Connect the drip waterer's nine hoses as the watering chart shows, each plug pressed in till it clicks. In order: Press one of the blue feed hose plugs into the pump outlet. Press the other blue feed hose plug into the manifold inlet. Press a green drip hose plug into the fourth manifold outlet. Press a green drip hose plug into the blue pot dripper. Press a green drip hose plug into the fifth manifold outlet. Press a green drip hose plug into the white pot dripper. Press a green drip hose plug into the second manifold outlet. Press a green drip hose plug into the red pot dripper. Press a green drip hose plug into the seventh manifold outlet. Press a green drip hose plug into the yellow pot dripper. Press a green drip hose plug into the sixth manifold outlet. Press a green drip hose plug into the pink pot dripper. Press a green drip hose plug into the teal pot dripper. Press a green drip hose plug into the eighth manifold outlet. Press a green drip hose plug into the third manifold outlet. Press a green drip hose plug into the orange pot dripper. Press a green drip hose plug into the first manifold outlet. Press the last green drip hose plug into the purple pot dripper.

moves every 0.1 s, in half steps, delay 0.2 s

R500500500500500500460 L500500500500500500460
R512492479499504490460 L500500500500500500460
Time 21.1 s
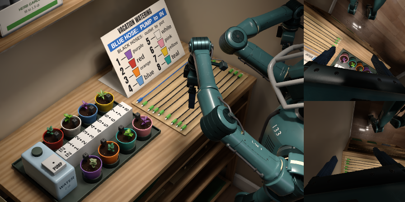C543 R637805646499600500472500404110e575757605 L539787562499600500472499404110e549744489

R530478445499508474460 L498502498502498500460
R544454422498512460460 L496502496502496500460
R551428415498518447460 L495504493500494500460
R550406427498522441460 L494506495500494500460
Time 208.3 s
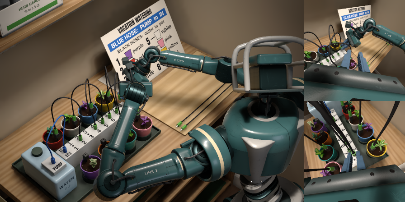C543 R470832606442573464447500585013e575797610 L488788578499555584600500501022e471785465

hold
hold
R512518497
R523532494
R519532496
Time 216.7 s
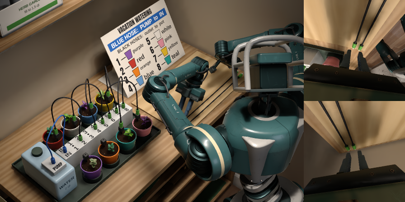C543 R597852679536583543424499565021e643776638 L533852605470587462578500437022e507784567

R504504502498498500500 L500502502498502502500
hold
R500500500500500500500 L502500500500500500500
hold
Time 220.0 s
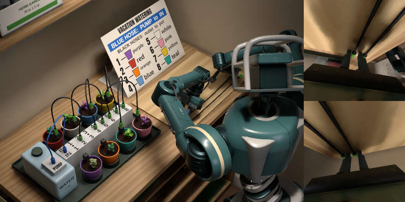C543 R599864685545572553423500564021e639786639 L529863603458577452575500434022e515793571

L498498500500500502500
hold
L500500500
R500500500500498500478 L500500500500500500478
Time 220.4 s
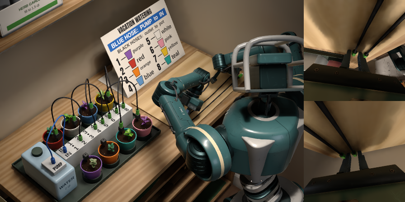C543 R600863685545571554424500564021e639787639 L529863602457576452574500433022e515793571

hold
hold
hold
hold
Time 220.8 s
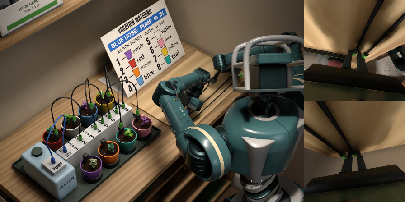C543 R600864685545571554423500564014e639787639 L529863602457576452574500433014e515793571

hold
R500498498
R498488498498502502500 L500490500502500498500
R494474495496502504500 L502476500505498494500
R483456486493504505500 L504464498511496491500
R474444477491506509500 L505458492515494488500e460452482
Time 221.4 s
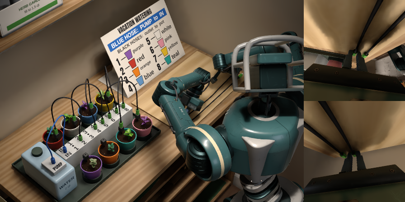C543 R599861685545572553424500564013e640786639 L529861603458578453575500434014e513791570

R465438468489510511500 L505458486520490484500e451440473
R458436461487514513500 L508464481522486480500e441448464
R454438455487516513500 L508470479524484480500e440460459
R459442451487518513500 L506474479524484480500
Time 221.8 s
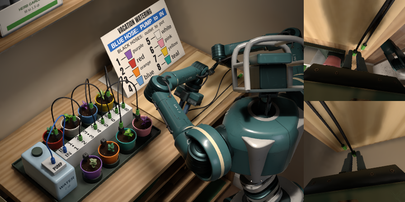C543 R593849679542579545427499569013e639780639 L530853600468587461578501438014e503780565

R467444450486518515500 L506474481524484480500
R471444451486518517500 L506476483526484483500e441492450
R477442449486518517500 L506472485526484485500e445496448
R481440448486520519500 L503472486526482485500
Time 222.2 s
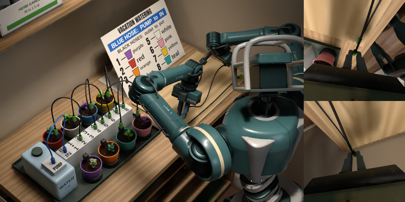C543 R585836668538587531437500578013e638775638 L532847596486596477585500448014e489775554

R486440446488520519500e517472492 L503470490526480487500
R487440448488522519500e517460488 L503468492528480487500
R485442450488522519500e515466490 L501468492525480489500
R483444452490522519500e513476491 L497470494523480490500
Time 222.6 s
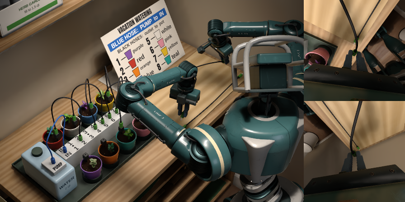C543 R581823657529594518449499586013e641768636 L533841593498600496592500460014e480773543

R484456460492522515500 L496476496521480494500
R487468472495518512500 L496480498517484496500
R493482487
R498494496 L500498500
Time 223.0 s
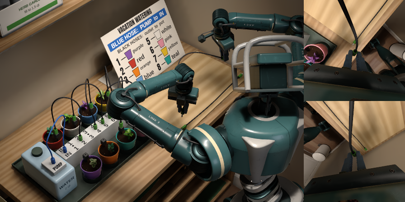C543 R578811646518598507466500594013e643764635 L532834592504599515597500476014e475771534

R500500500500500500500 L500500500500500500500
hold
hold
B500500501
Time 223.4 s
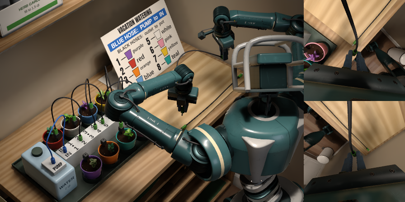C543 R577810646518598506466500594013e643764634 L532834592504599516597500476014e475771533

B500502508
B499505522
B497509539
B496511552
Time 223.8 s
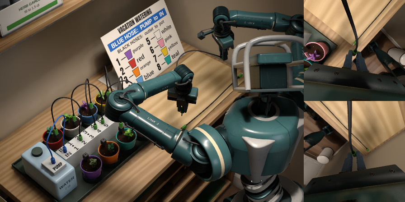C543 R575811645518598507465500594013e639764635 L531834590504599516598500478014e474771529

B496513561
B496515567
B496515569
B496514567
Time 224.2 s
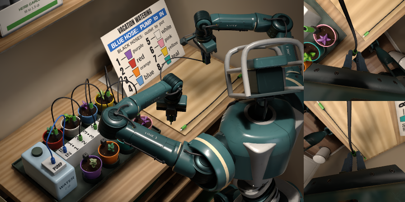C543 R551811636516598510450500586013e614764636 L517834574501599516600500494014e470771502

L502500500 B496513560
B497511550
B498508536
B499505521
